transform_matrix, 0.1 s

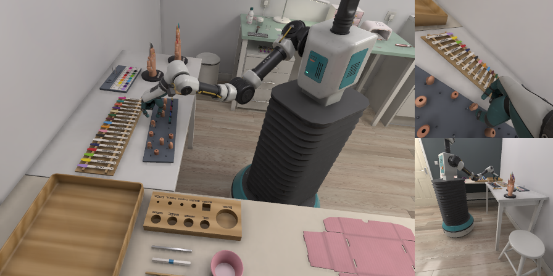R 682 -277 847, 0 0 -100, 87 -50 0, 14, tips 15 26 124, 15 67 125, 6 44 74, -10 40 66, -21 39 60. Base. Camera 996 559 1516, -44 -60 -66, -85 53 8
matrix: 0.499 0.867 -0.001 0.682 0.867 -0.499 0.000 -0.277 -0.001 -0.001 -1.000 0.847; gripper: 0.014; thumb: 0.015 0.026 0.124; index: 0.015 0.067 0.125; middle: 0.006 0.044 0.074; ring: -0.010 0.040 0.066; little: -0.021 0.039 0.060
base: 0.000 0.000 0.000

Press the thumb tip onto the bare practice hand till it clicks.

matrix: 0.499 0.867 -0.002 0.683 0.867 -0.499 0.001 -0.277 0.000 -0.002 -1.000 0.842; little: -0.021 0.040 0.059
